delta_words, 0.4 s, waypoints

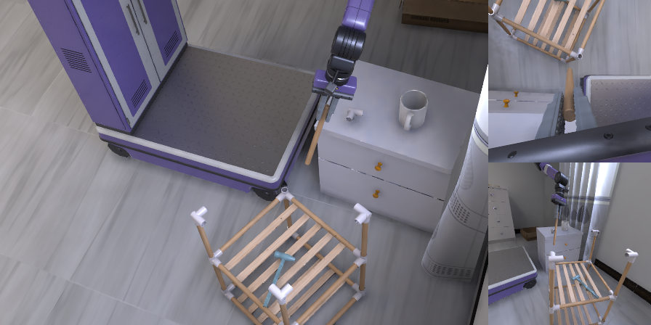R 38 1413 1103, -27 96 -10, -95 -25 16, 15. Camera 2018, -11 82 56, 99 13 0

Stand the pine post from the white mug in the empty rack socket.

R left 68 down 78 near 23 tipnear 6 cw 14 tipleft 1 close 15
